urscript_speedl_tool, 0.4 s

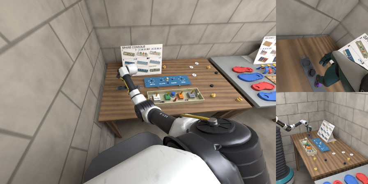R -117 607 593, 0 100 0, -58 0 81, 36, tips 15 21 124, 24 73 125, 6 72 125, -10 40 66, -21 39 59. Base. Head -25 52. Camera 704, 0 79 61, 100 0 0

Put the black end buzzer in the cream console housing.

speedl(in_tool([0.003, 0.006, 0.127, -0.01, 0.02, 0.02]), a=5)
rq_move(182)
set_thumb([0.000, 0.011, 0.000])
set_index([0.000, -0.013, 0.000])
set_middle([0.000, -0.011, 0.000])
set_ring([0.000, 0.000, 0.000])
set_little([0.000, 0.000, 0.000])
set_base([0.000, 0.000, 0.000])
set_head([0.00, 0.00])
